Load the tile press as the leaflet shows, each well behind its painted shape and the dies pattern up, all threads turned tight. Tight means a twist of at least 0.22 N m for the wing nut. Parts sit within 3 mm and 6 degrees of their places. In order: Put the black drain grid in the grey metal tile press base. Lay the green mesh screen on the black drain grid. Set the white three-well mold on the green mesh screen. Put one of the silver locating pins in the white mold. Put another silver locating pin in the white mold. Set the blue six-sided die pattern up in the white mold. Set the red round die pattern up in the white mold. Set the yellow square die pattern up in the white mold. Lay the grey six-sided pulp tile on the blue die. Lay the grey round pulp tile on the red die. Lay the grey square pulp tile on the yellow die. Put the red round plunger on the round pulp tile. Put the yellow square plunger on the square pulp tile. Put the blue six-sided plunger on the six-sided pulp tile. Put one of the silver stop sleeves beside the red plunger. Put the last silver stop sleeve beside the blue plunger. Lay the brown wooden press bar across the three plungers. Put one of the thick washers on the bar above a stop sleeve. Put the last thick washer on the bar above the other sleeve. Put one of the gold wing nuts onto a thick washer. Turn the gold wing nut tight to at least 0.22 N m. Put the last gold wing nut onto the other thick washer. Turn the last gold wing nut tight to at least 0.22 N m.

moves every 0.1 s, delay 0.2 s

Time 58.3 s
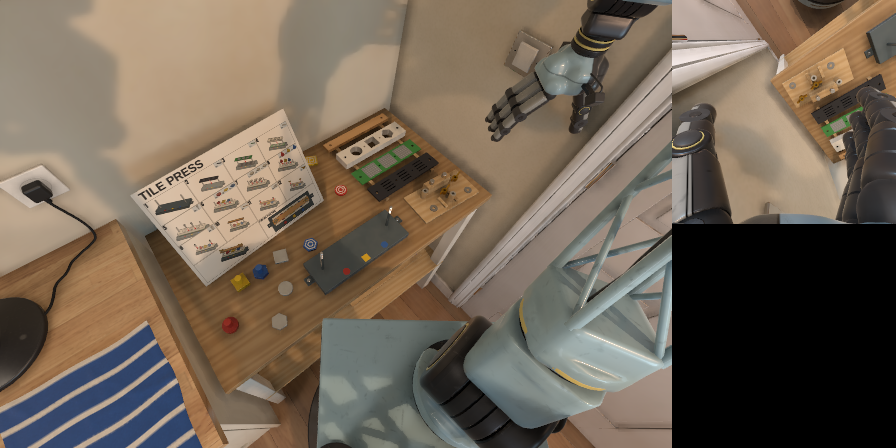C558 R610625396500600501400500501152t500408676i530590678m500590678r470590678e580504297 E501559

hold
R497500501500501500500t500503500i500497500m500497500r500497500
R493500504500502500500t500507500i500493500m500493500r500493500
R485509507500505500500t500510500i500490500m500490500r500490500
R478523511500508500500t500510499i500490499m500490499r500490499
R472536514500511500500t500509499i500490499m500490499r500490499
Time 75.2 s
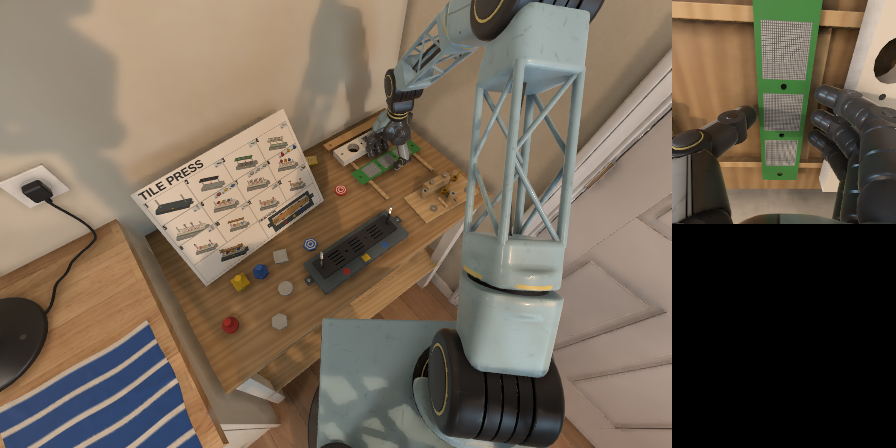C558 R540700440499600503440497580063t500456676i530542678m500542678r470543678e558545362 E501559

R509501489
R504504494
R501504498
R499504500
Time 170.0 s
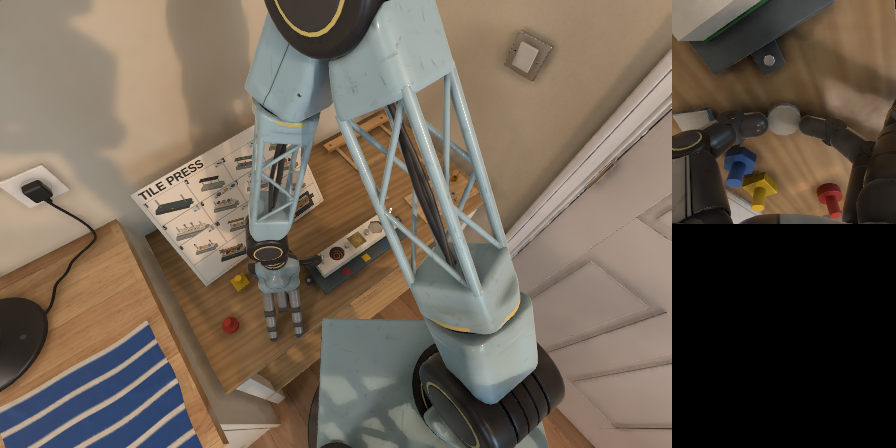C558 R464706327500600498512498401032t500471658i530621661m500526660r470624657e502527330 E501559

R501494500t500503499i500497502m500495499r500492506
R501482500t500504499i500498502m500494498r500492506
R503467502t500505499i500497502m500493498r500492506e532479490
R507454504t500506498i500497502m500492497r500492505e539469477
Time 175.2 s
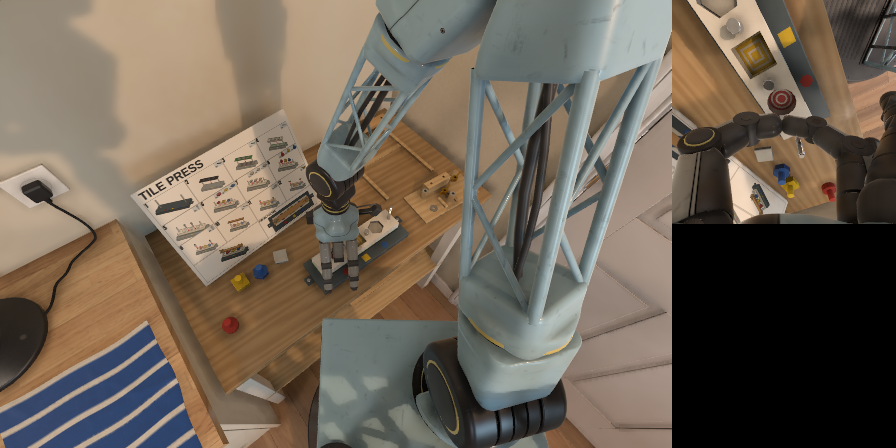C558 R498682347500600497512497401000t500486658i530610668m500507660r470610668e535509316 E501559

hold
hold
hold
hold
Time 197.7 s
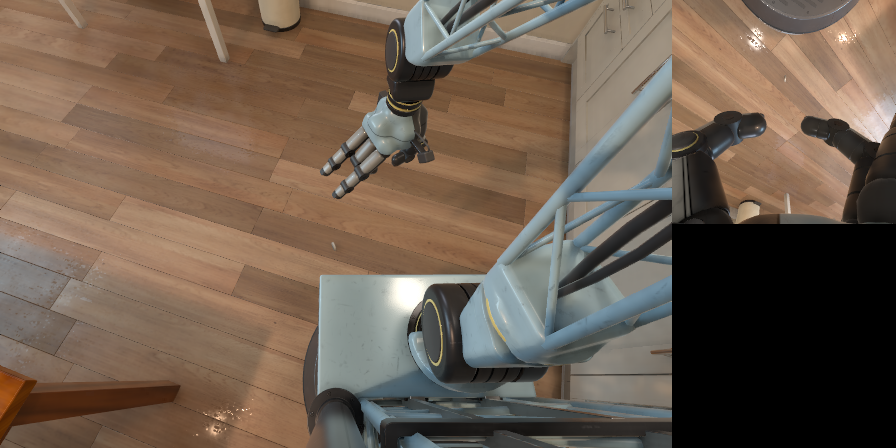C564 R524645355495600497410494457036t500469658i530624657m500528660r470625657e548493278 E500565

R500506500e500508498
hold
hold
hold
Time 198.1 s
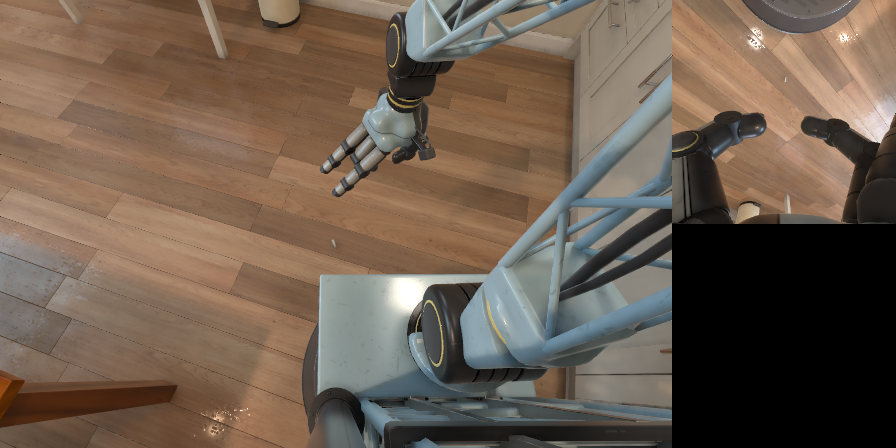C564 R524644355495600497410494457036t500469658i530624657m500528660r470625657e548494277 E500565

R496511504
R491522508
R485537514
R482544517
R480549519
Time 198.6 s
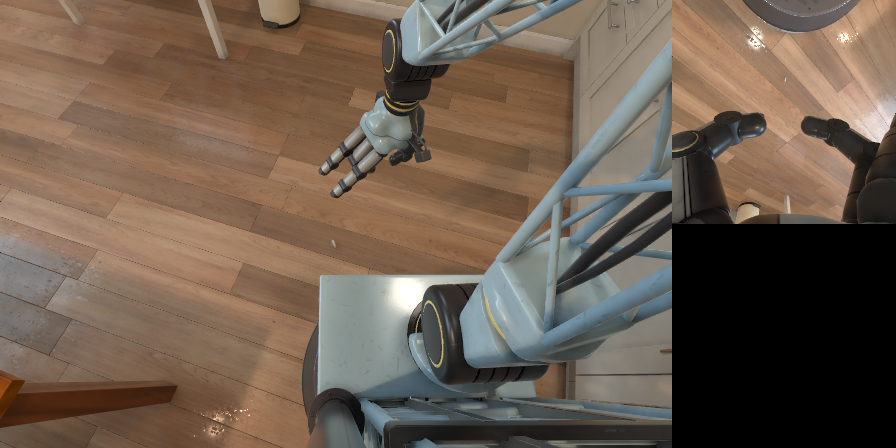C564 R522650357495600497410494457036t500469658i530624657m500528660r470625657e547495288 E500565

R480550519e491521566
R480550519
R480551521501501500500
R479551520
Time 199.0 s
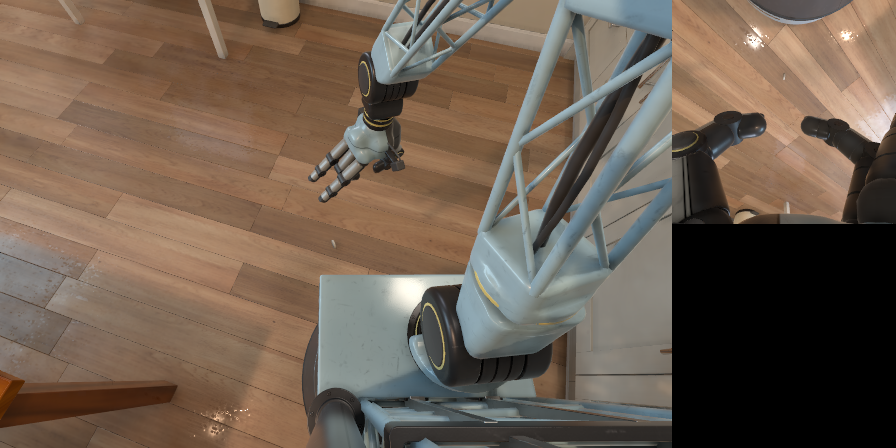C564 R514669365495600497410494457036t500469658i530624657m500528660r470625657e542504315 E500565

R479552520
R479552519
R481552519
R482553518
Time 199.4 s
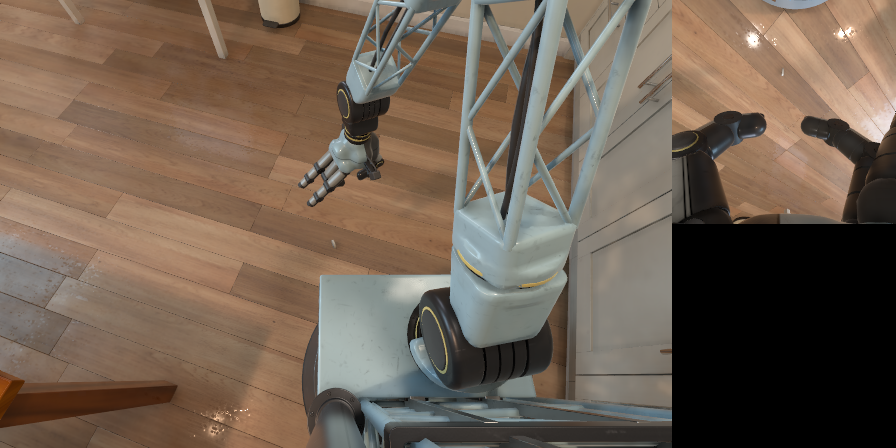C564 R506687372495600496410494458036t500469658i530624657m500528660r470625657e535514332 E500565

R484555516501501501500
R487556513
R489557511
R492557508
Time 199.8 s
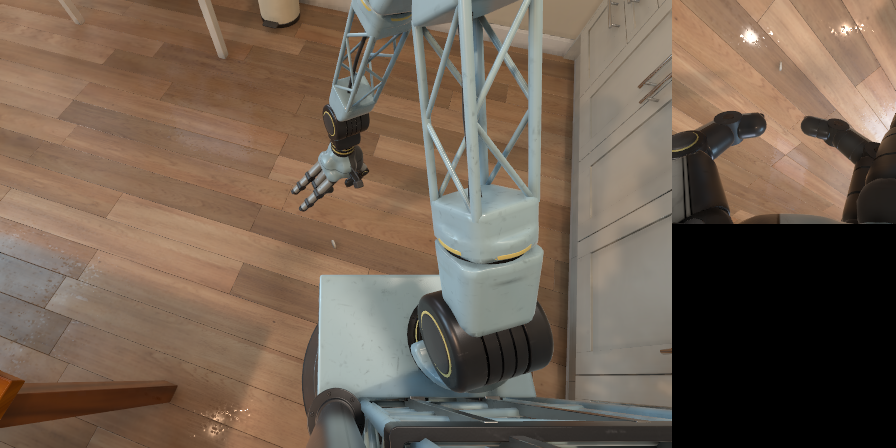C564 R499709379495600496409494458036t500469658i530624657m500528660r470625657e525531351 E500565

R494558506
R497558503501501500500
R499559502
R500559500
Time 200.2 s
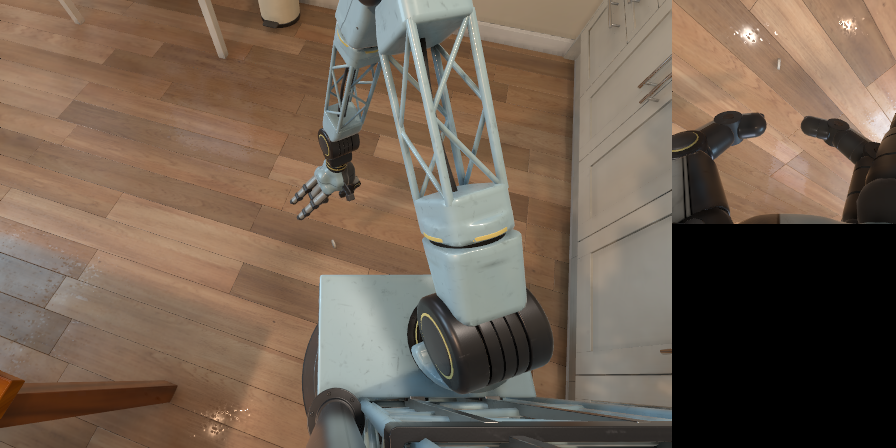C564 R495732383495600496409494459036t500469658i530624657m500528660r470625657e517551366 E500565

R501559500
R500559500
R500559500
R500559500501501500500
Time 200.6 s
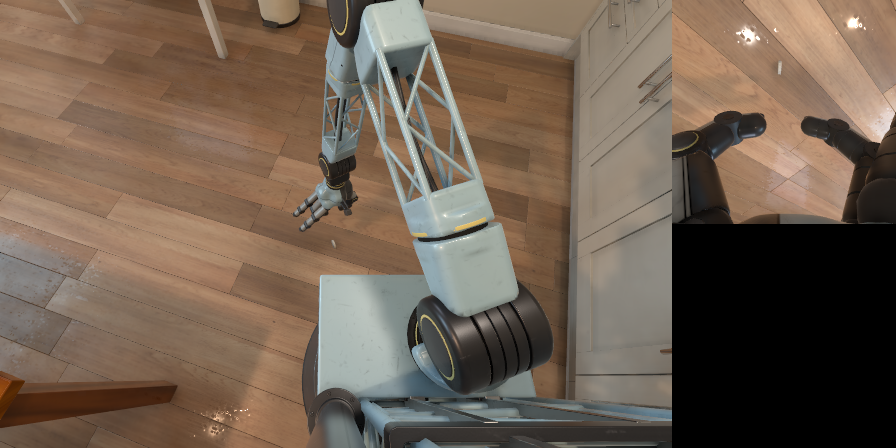C564 R494756383495600496409494459036t500469658i530624657m500528660r470625657e511573376 E500565

R500559500
R501559500
R501558499
R500555500
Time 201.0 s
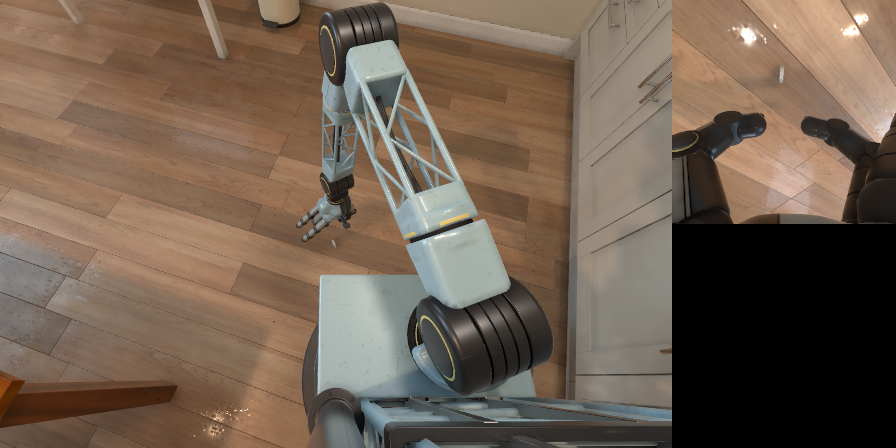C564 R494781383495600497408494460036t500469658i530624657m500528660r470625657e507596381 E500565

R500550500
R500539500
R500527500
R499514500
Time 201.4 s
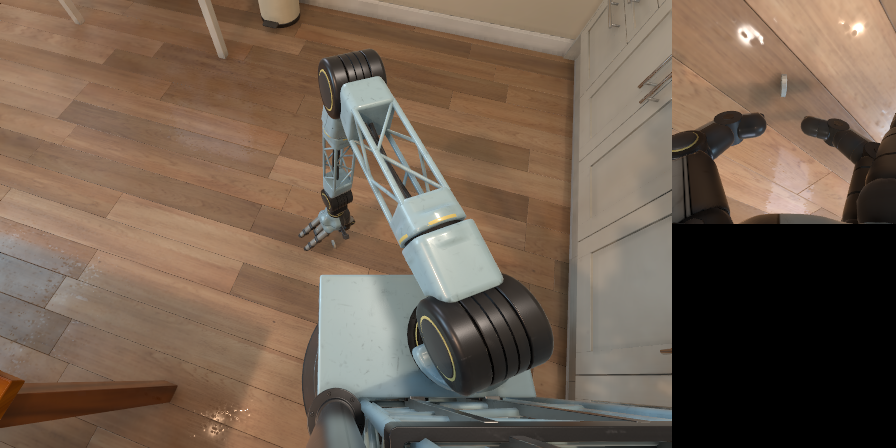C564 R494803383495600497408494460036t500469658i530624657m500528660r470625657e506619383 E500565

hold
hold
hold
hold
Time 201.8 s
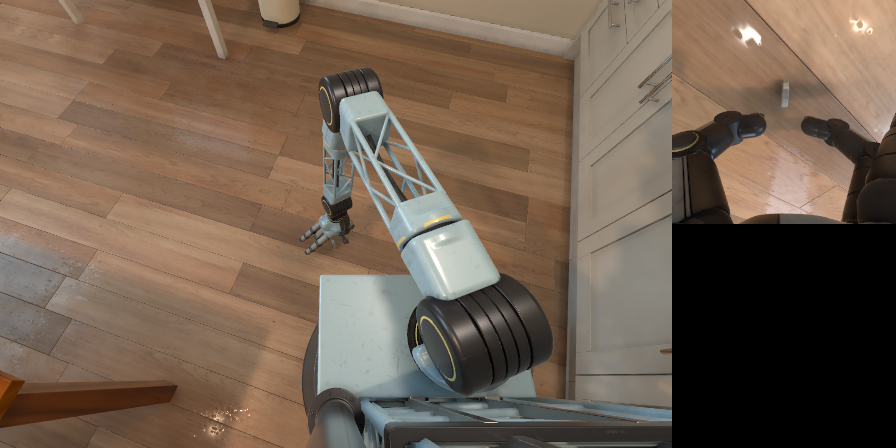C564 R494811383495600497408494460036t500469658i530624657m500528660r470625657e505626383 E500565

R500505497
R500512494
R499517491
R499518492
R499517495
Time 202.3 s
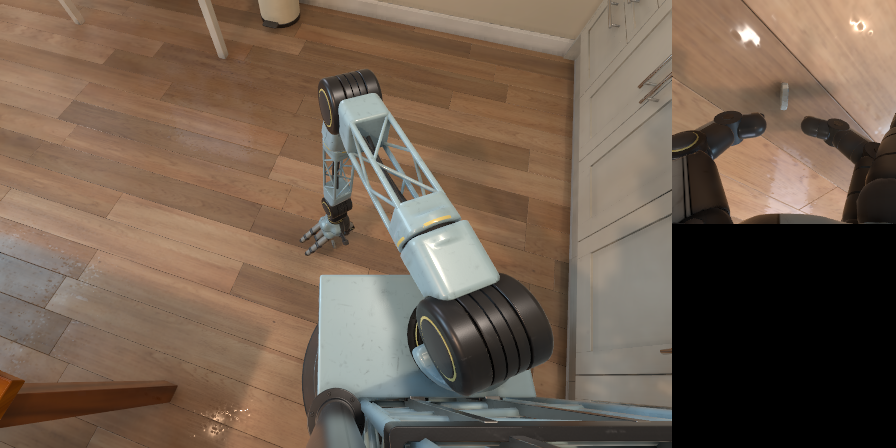C564 R494813382495600497408494460036t500469658i530624657m500528660r470625657e505628382 E500565

R500516498
R500513500
R500513499
R500511500
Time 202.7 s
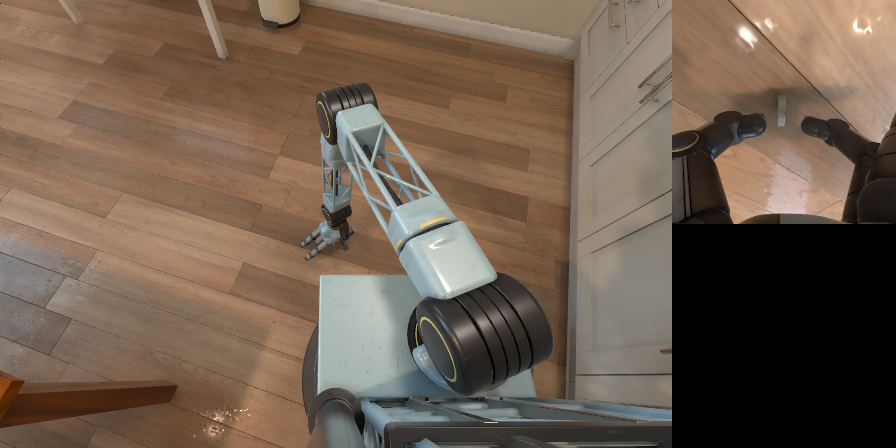C564 R494820380495600497408494460036t500469658i530624657m500528660r470625657e504635381 E500565

R500509500
R500506500
hold
hold
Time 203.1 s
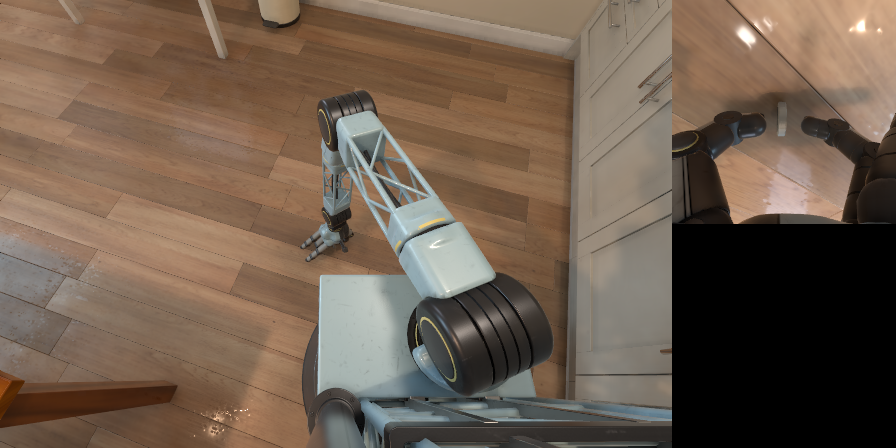C564 R494825380495600497408494460036t500469658i530624657m500528660r470625657e504641380 E500565

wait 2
R500501500t500502500m500498500
R500503500t500505500m500495500
R500503500
Rt500504500m500495500
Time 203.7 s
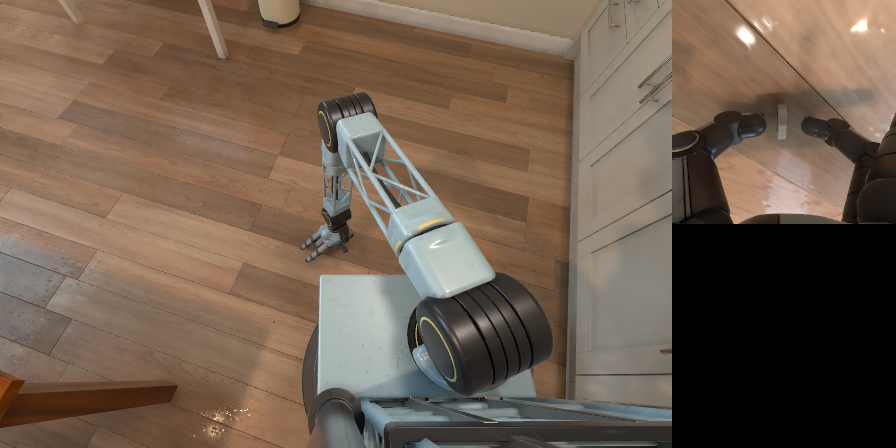C564 R494826380495600497408494460036t500469658i530624657m500528660r470625657e504641380 E500565

Rt500503500m500495500
Rm500495500
Rt500503500m500495500
Rt500503500m500495500
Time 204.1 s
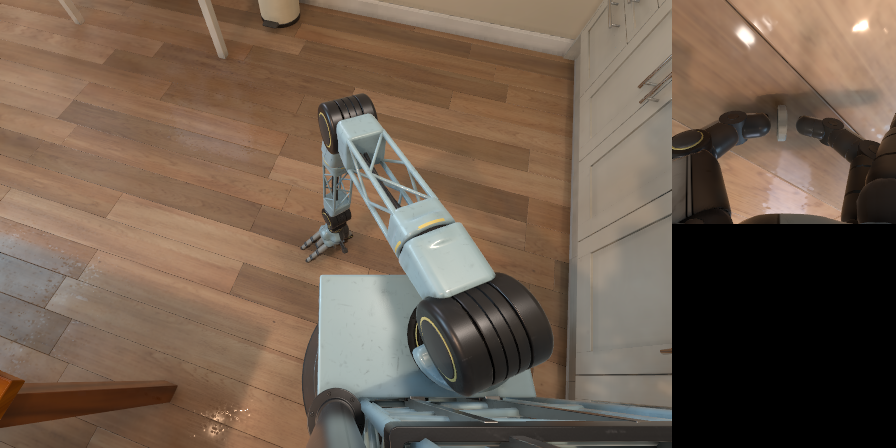C564 R494826380495600497408494460024t500474658i530624657m500522660r470625657e504642380 E500565

Rt500504500m500495500
Rt500504500m500495500
Rt500504500m500495500
Rt500504500m500495500
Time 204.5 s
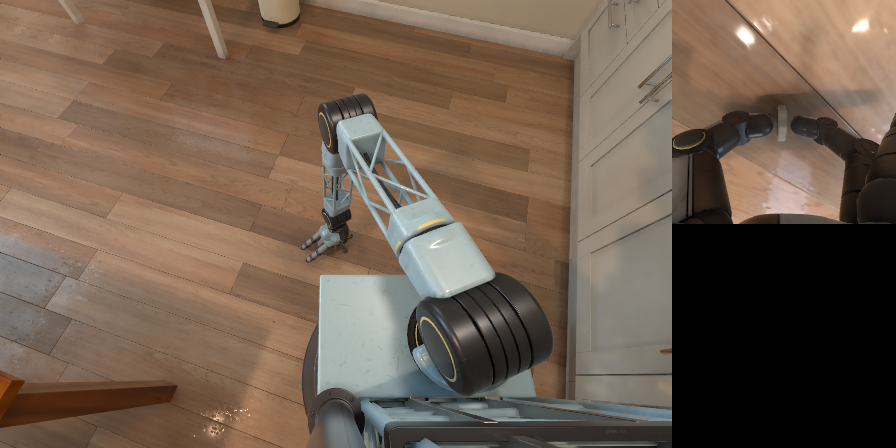C564 R494826380495600497408494460016t500477658i530624657m500516660r470625657e504642380 E500565

Rt500505500m500495500
R500499500t500505500m500495500
R500496500t500501499m500498499
R500492500t500502497i500498502m500495496r500498502
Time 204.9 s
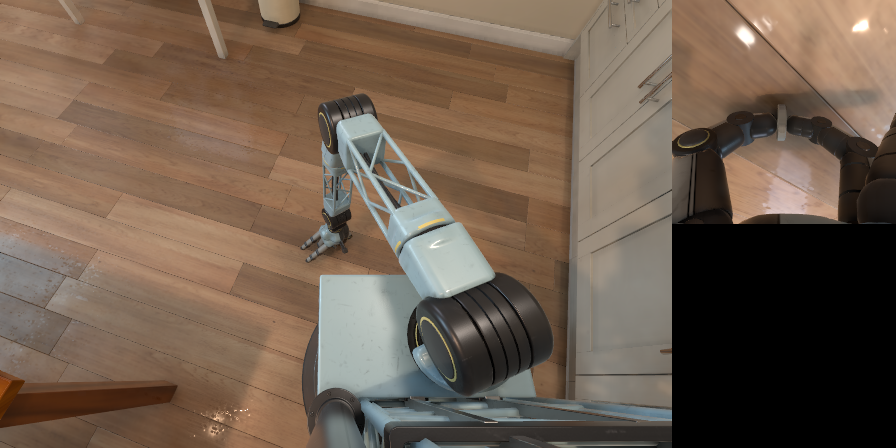C564 R494826380495600497408494460006t500482659i530624657m500511661r470625657e504642380 E500565

R500484500t500504496i500494505m500491494r500493506
R500478500i500491508m500491494r500491508
R500471500t500506497i500492507m500491495r500491507
R500469500i500492506r500492506e504469505
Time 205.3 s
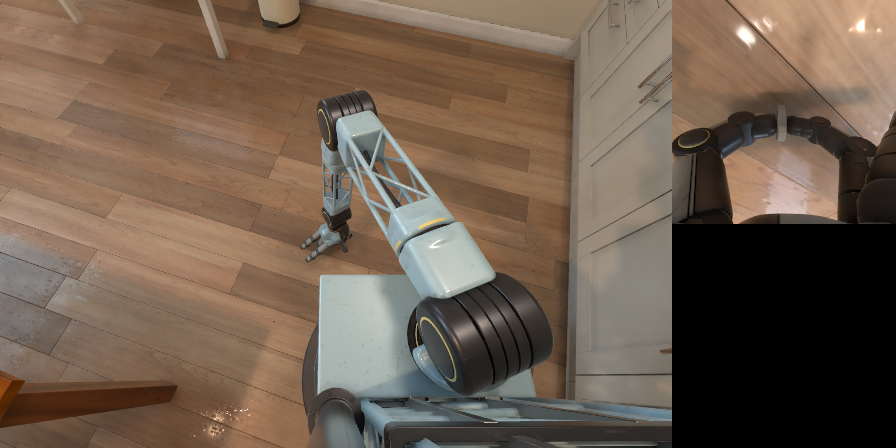C564 R494823379495600497408494460005t500482657i530622659m500510660r470623659e504638381 E500565

R500477500i500492506r500493505e505478504
Rt500505498r500497502e503491502
hold
hold
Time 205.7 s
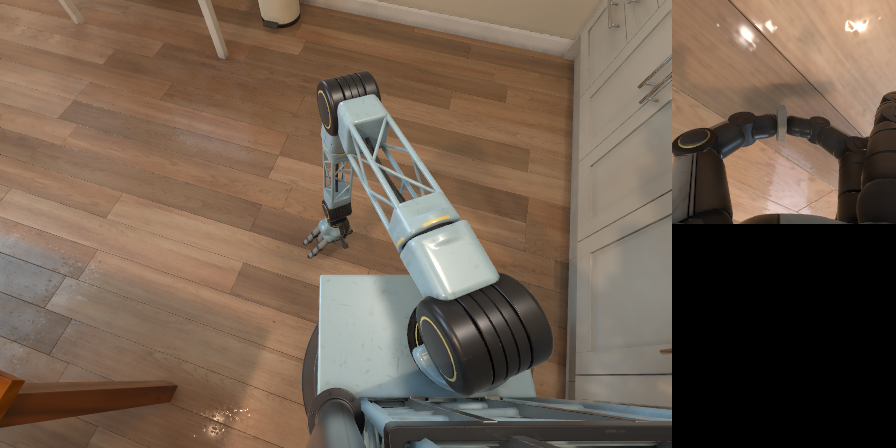C564 R494812380495600498408494460004t500482657i530610669m500510659r470609670e505628382 E500565

hold
hold
R500488500
R500475500
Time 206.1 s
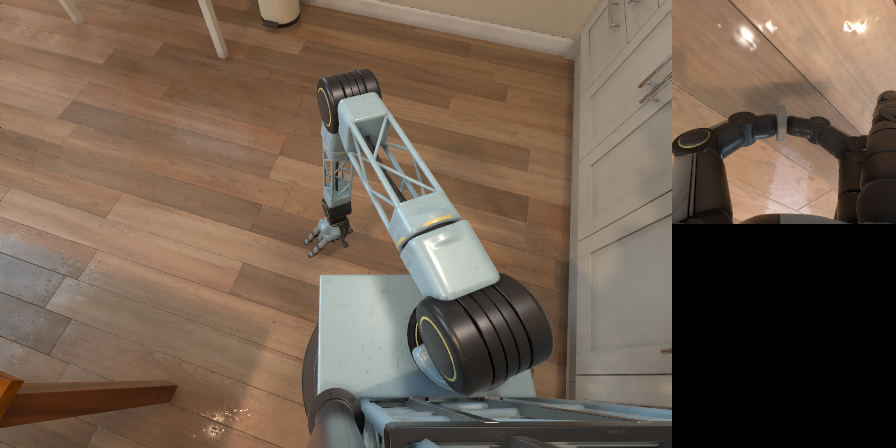C564 R494812379495600497408494460004t500482657i530609670m500510659r470606672e505627382 E500565

R500458501i500499500r500502498
R500449500
R500442501
R500441500i500495503
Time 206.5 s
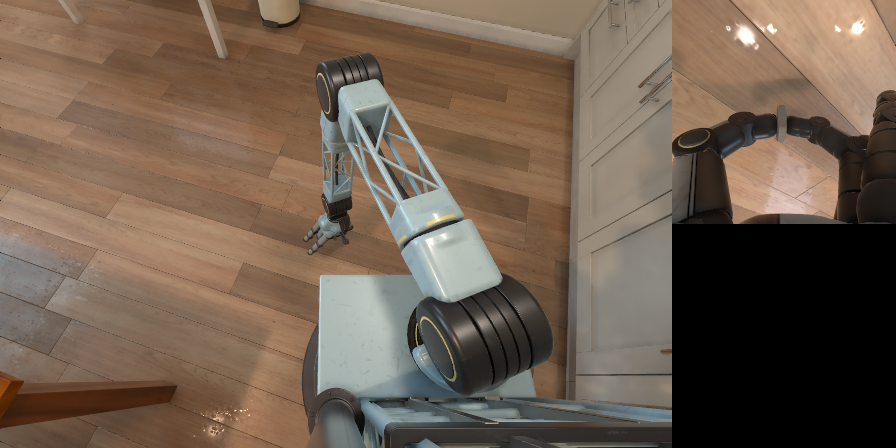C564 R494800379495600498408494460004t500482657i530607671m500510659r470604673e505618382 E500565

R500441500i500493504
R500441500
R500441500
R500441501i500497501
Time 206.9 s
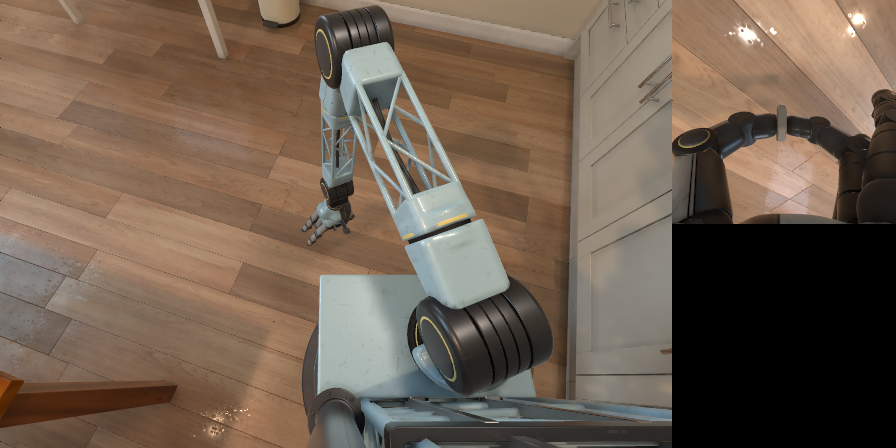C564 R494776380494600498409494460004t500482657i530602673m500510659r470602674e505594380 E500565

R500441501
R500441500i500497501
R501441498i500496501
R502441497
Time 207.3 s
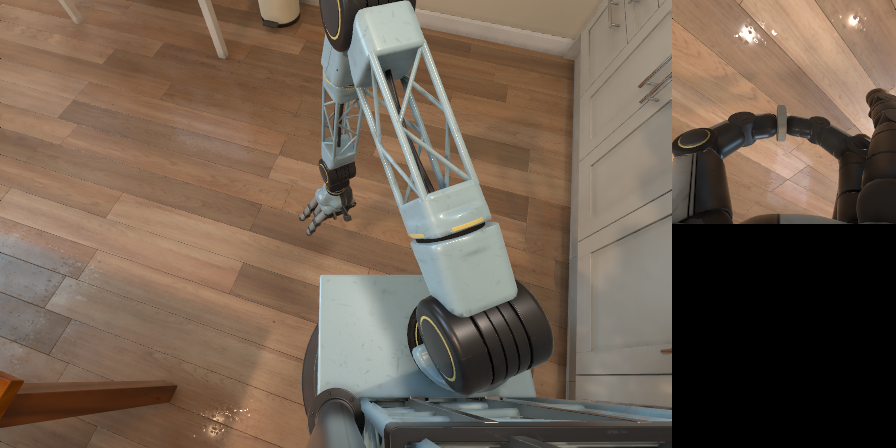C564 R494752380495600498408494460004t500482657i530598675m500510659r470602674e509571374 E500565

R505442496
R507442494
R510443492499501500500
R512443490
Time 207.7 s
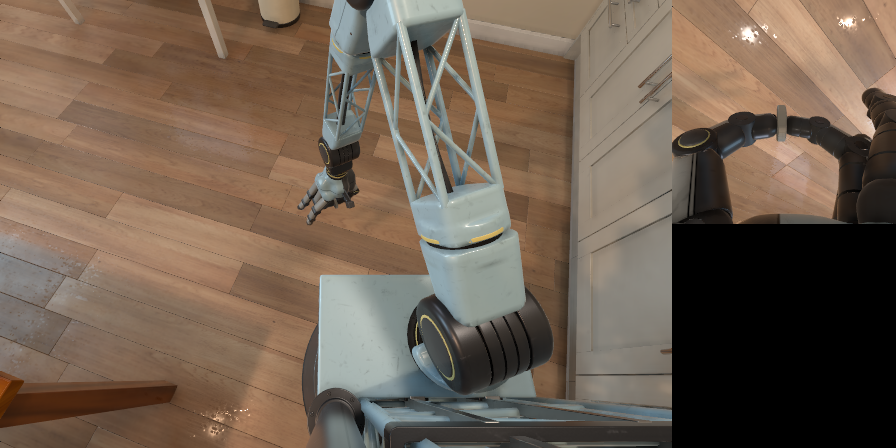C564 R496725378495600498409494460004t500482657i530595676m500510659r470602674e517543360 E500565

R515444487
R517445486e525454458
R518446484
R518447484
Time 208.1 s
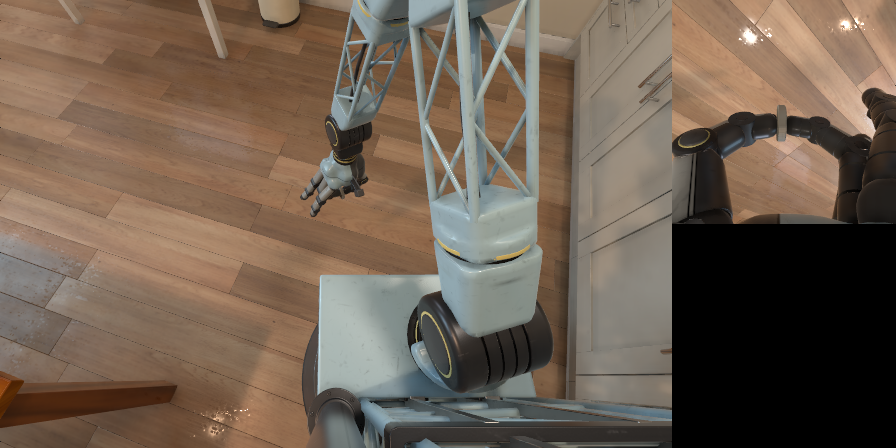C564 R501705374494600498408494461004t500482657i530595676m500510659r470602674e525528349 E500565

R519447484
R520446484
R519446484
R519447484
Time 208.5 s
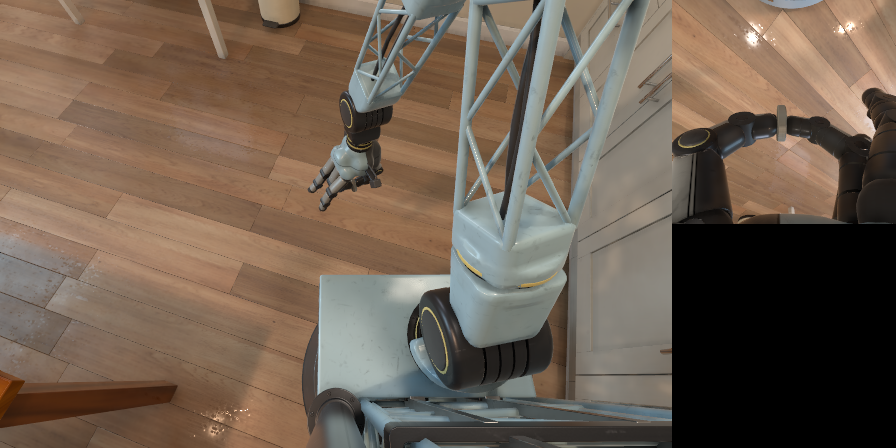C564 R509684367494600498408494461004t500482657i530595676m500510659r470602674e536512330 E500565

R519448485
R519449484
R517451485
R516455487
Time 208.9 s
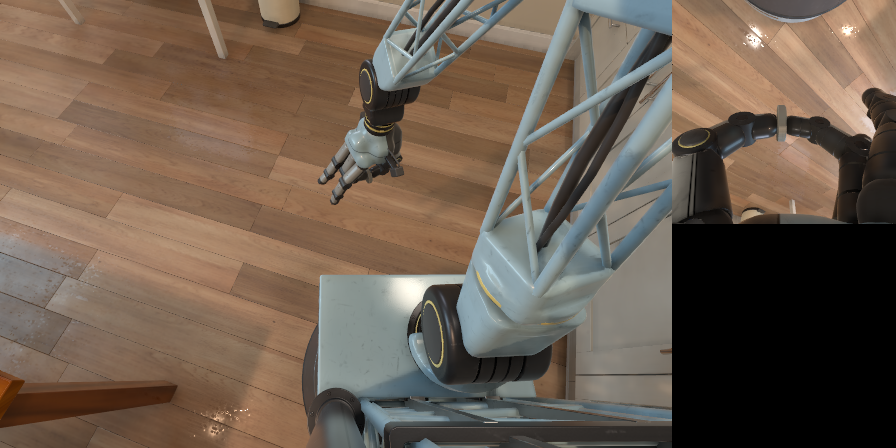C564 R517663361494600498408494461004t500482657i530595676m500510659r470602674e545500305 E500565

R513464490
R509474493
R504486496
hold
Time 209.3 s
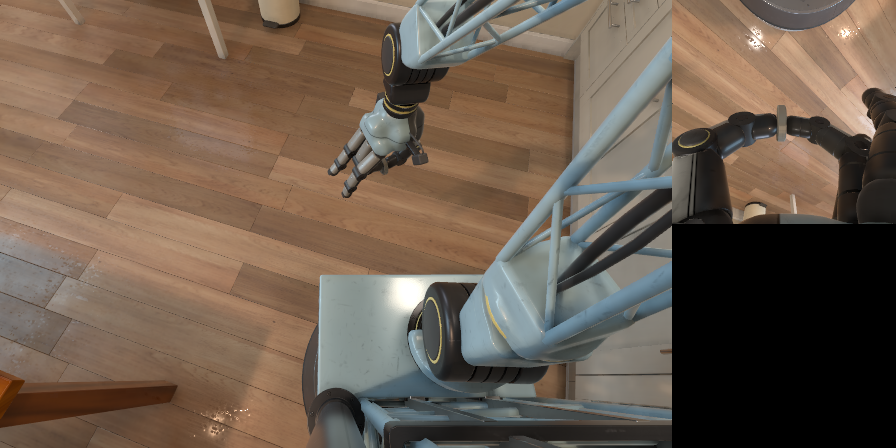C564 R523646356494600498408494461004t500482657i530595676m500510659r470602674e548494281 E500565

hold
hold
hold
R500499500
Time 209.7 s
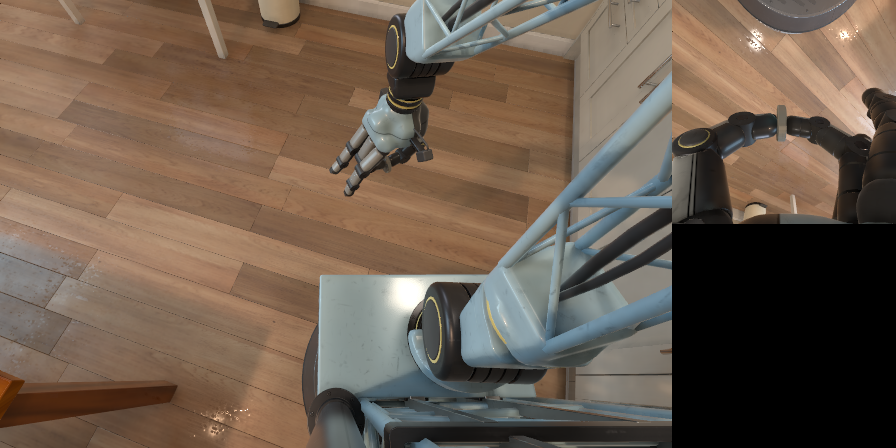C564 R524644355495600497408494461004t500482657i530595676m500510659r470602674e548494277 E500565

R500496500e500496500
R500492500e500492500
R500488501e500487501
R501484500e500483501
R500480500e500479500
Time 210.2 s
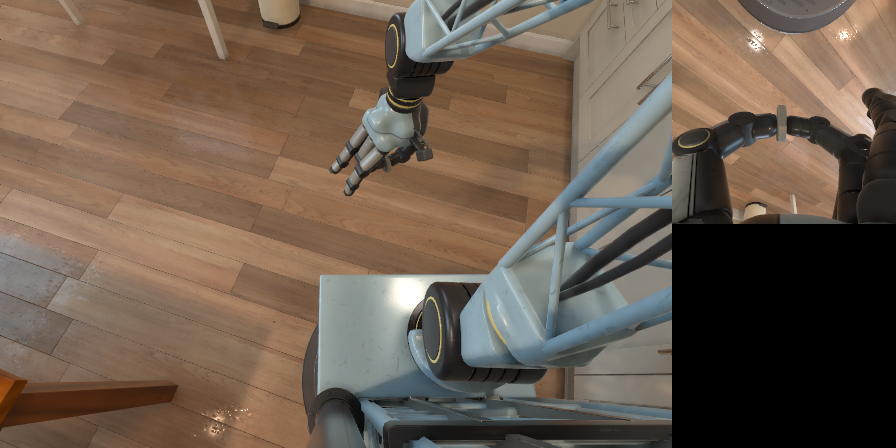C564 R524644355495600497408494461004t500482657i530595676m500510659r470602674e548494277 E500565

R500476500e500478498
R500473500e500478495
R501473500e500478495
R501476500e500478498
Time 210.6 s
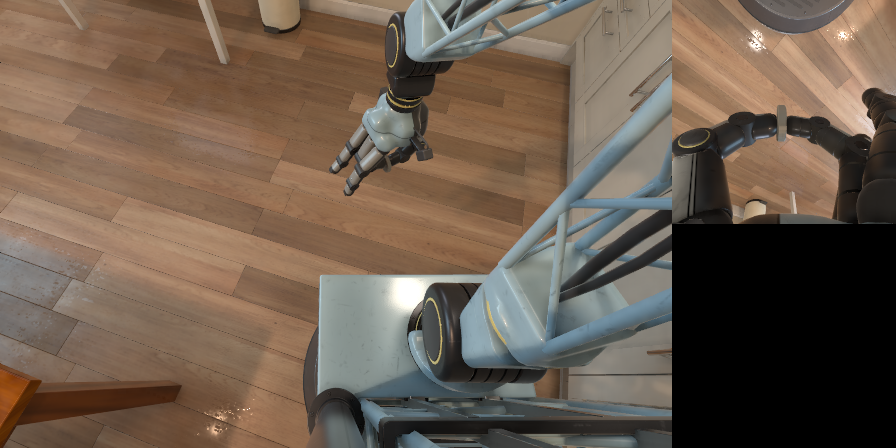C564 R524643355495600497408494461004t500482657i530595676m500510659r470602674e548495276 E500565

R500479500e500478501
R500479500e500478501
R500480500e500478501
R500479500e500478500
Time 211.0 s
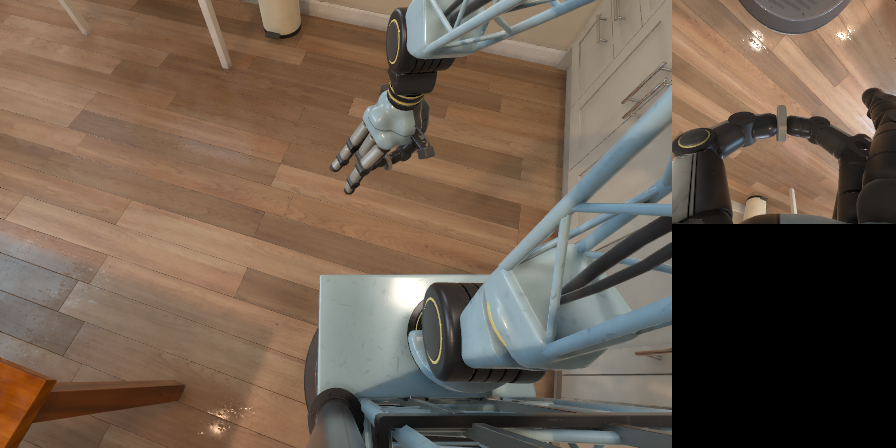C564 R524642355495600497408494461004t500482657i530595676m500510659r470602674e548495275 E500565

R500479500e500478500
R500479500e500478500
R500478500e500478500
R500478500e500478500
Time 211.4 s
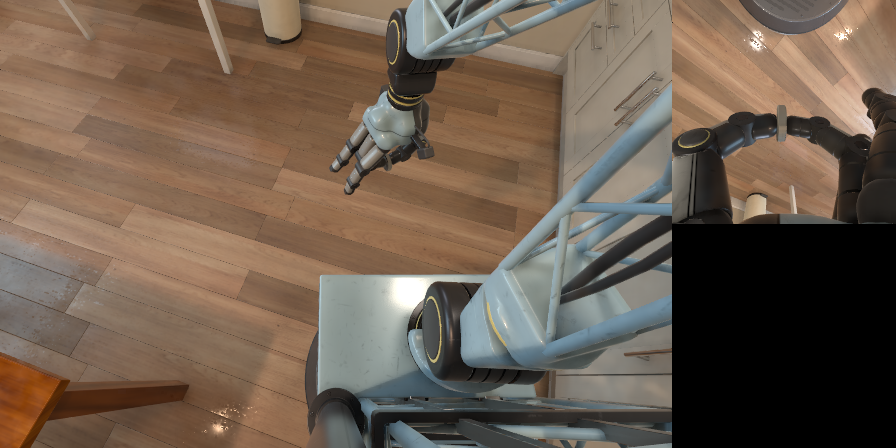C564 R524642355495600497408494461004t500482657i530595676m500510659r470602674e548495275 E500565

R500478500e500478500
R500480500e500478501
R500478500e500478500
R500478500e500478500
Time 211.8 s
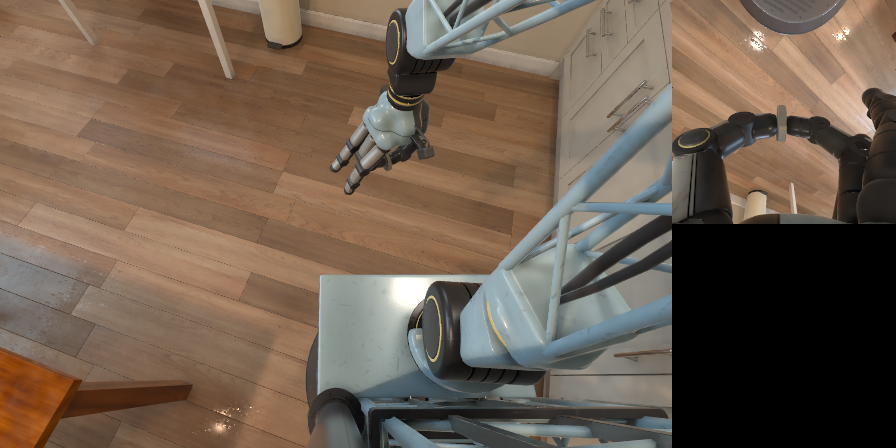C564 R524642355495600497408494461004t500482657i530595676m500510659r470602674e548495275 E500565

R500478500e500478500
R500478500e500478500
R500477500e500478499
R500478500e500478500
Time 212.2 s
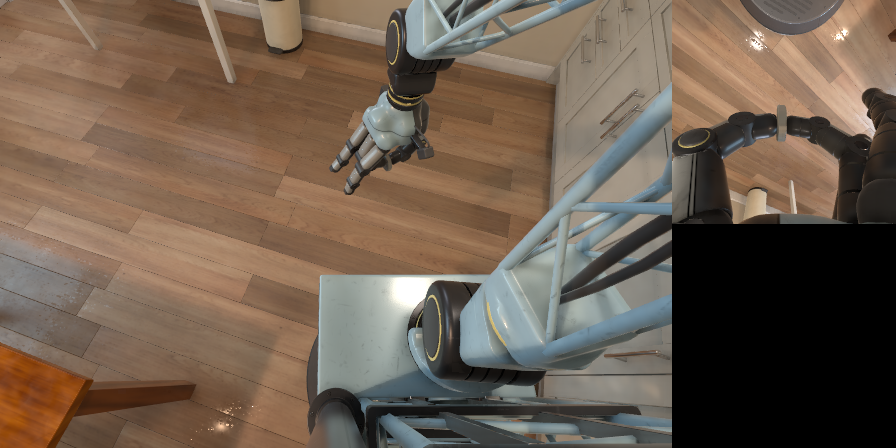C564 R524642355495600497408494461004t500482657i530595676m500510659r470602674e548495275 E500565

R500479500e500478501
R500480500e500478501
R501478500e500478499
R500478500e500478500
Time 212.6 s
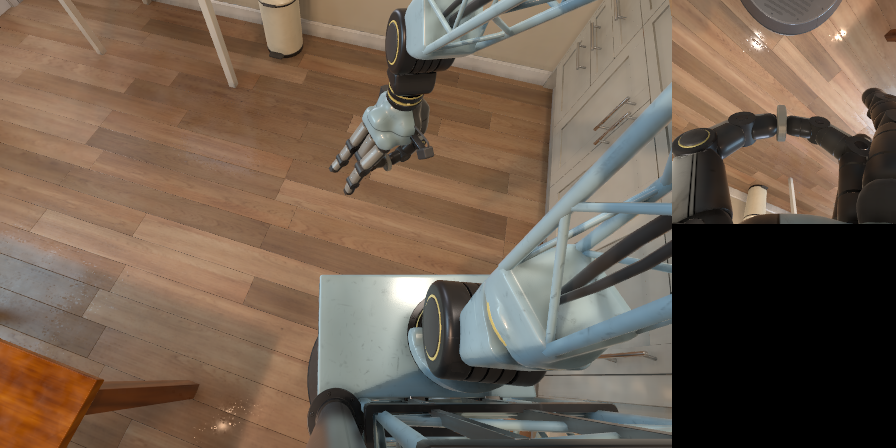C564 R524642355495600497408494461004t500482657i530595676m500510659r470602674e548495275 E500565

R500477500e500478500
R500478500e501478500
R500479500e500478500
R500480500e500478501
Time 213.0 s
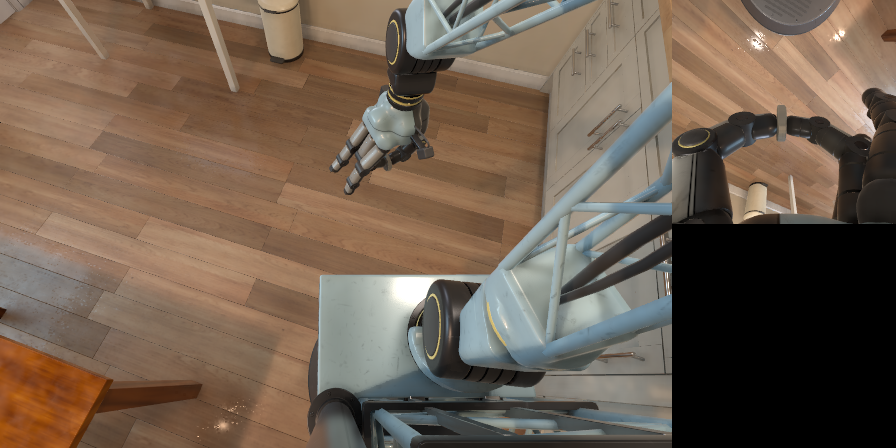C564 R524642355495600497408494461004t500482657i530595676m500510659r470602674e548494275 E500565

R501481500e500478503
R500484500e500478505
R500489500e500484504
R500494500e500492502
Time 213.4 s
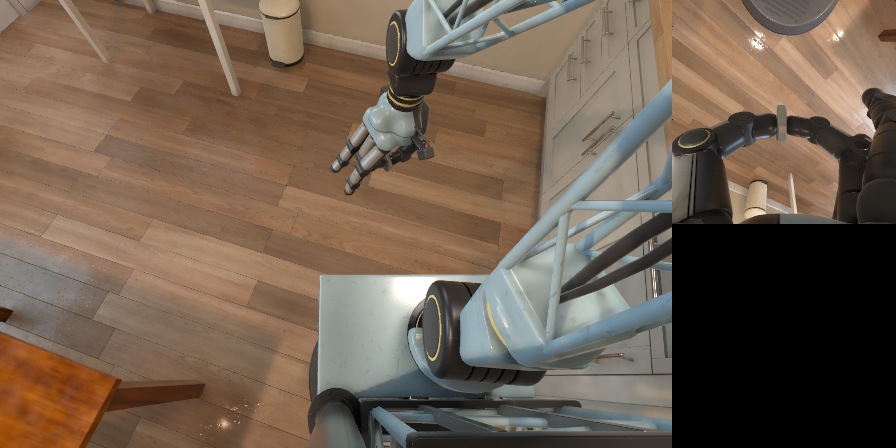C564 R524643355495600497408494461004t500482657i530595676m500510659r470602674e548494277 E500565

R500497500
hold
hold
hold
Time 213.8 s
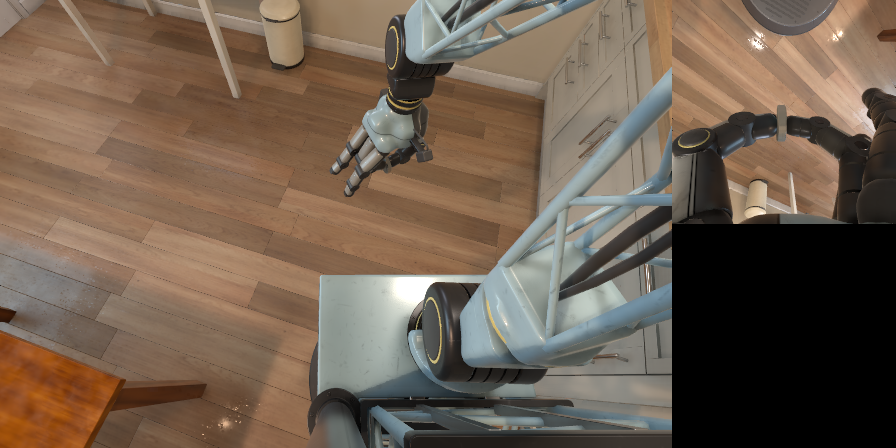C564 R524644355495600497408494461004t500482657i530595676m500510659r470602674e548494277 E500565

B499500499
B495500496
B488500492
B480500487
B473500482
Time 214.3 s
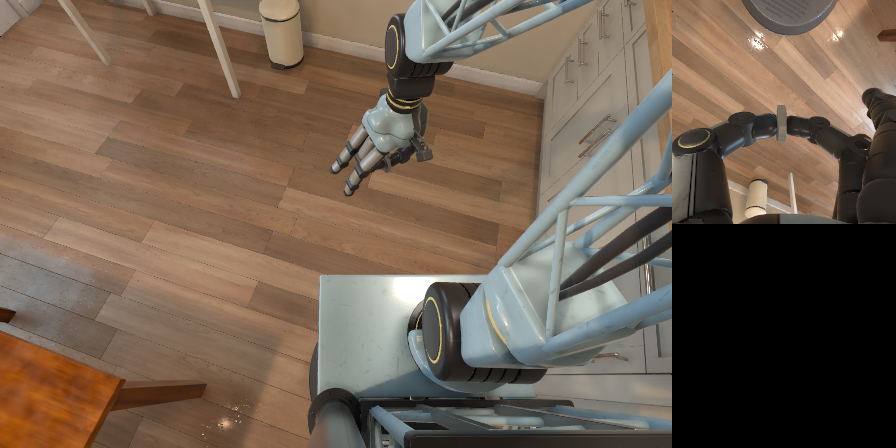C564 R524644355495600497408494461004t500482657i530595676m500510659r470602674e548494276 E500565

B466501476
R501499500 B459501471
B452501468
B446502465
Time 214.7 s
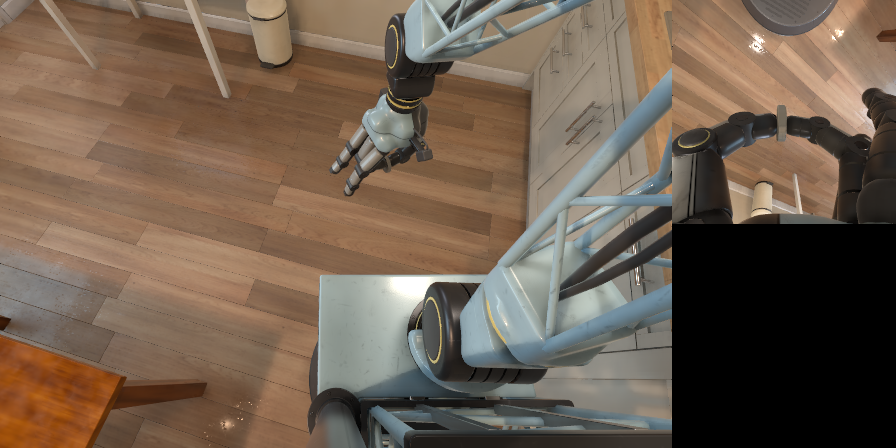C564 R524644355495600497408494461004t500482657i530595676m500510659r470602674e548494277 E500565

R500500499 B441502460
B436503457
B432503455
B429503453
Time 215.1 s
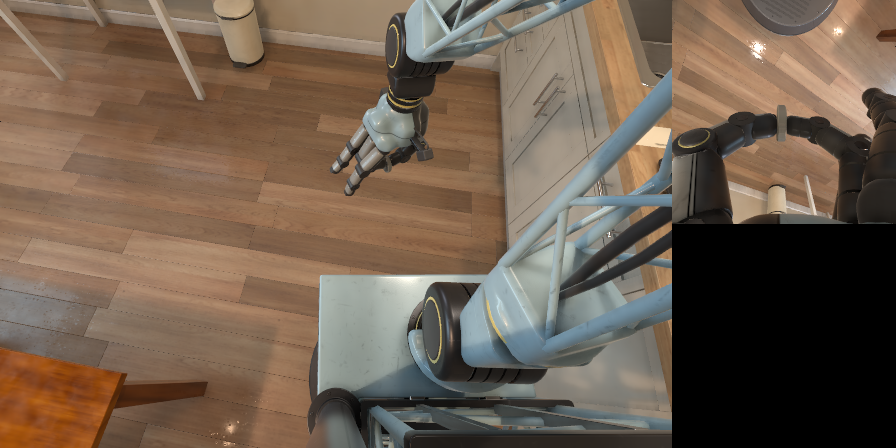C564 R524644355495600497408494461004t500482657i530595676m500510659r470602674e548494277 E500565

B426503452
B424504449
B422504448
B422504449
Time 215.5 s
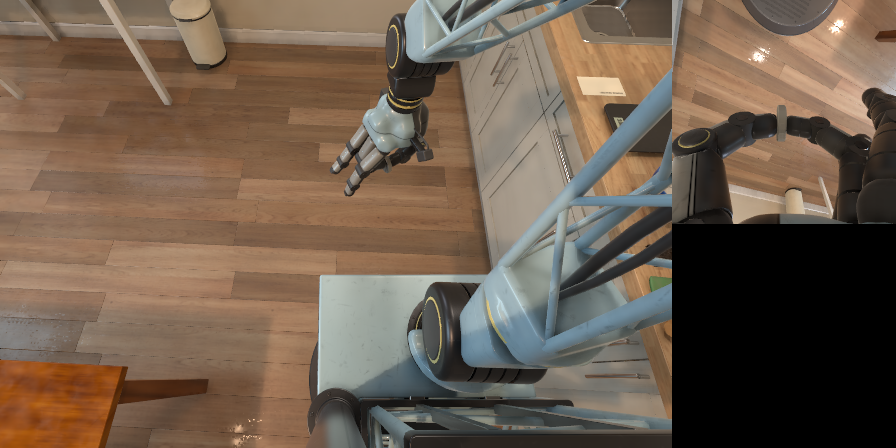C564 R524644355495600497408494461004t500482657i530595676m500510659r470602674e548494277 E500565

R500500500 B422504449
B423504449
B425504451
B427503453
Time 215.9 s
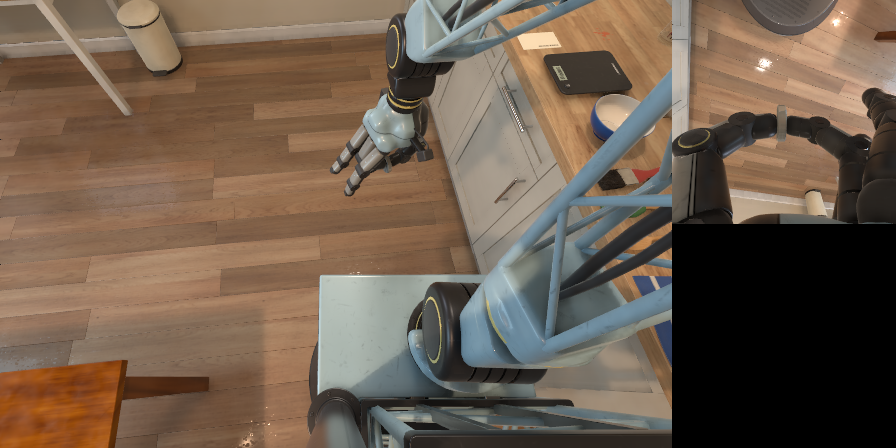C564 R524644355495600497408494461004t500482657i530595676m500510659r470602674e548494273 E500565

B431503455
B434503457
B439503459
B444502464
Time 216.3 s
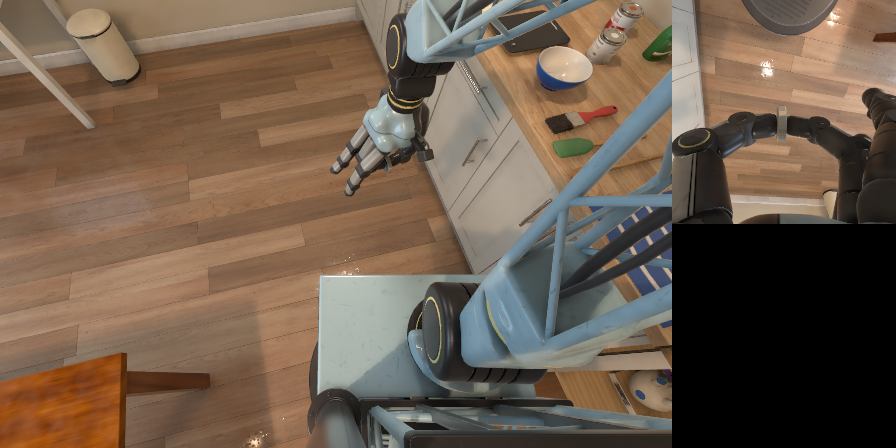C564 R524644355495600497408494461004t500482657i530595676m500510659r470602674e548494277 E500565

B450502468
Rm500490495 B456502471
B463501475
B470501481
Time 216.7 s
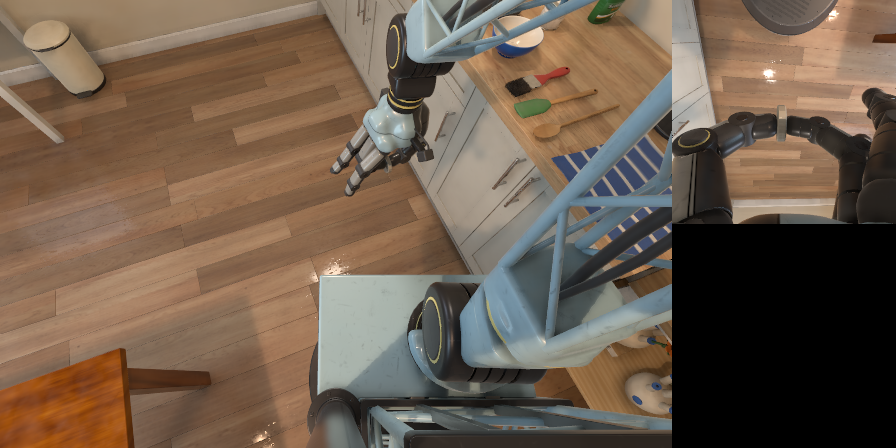C564 R524644355495600497408494461004t500482657i530595676m500510659r470602674e548494277 E500565

R499500501 B477501486
B485501490
B493501495
B498501495
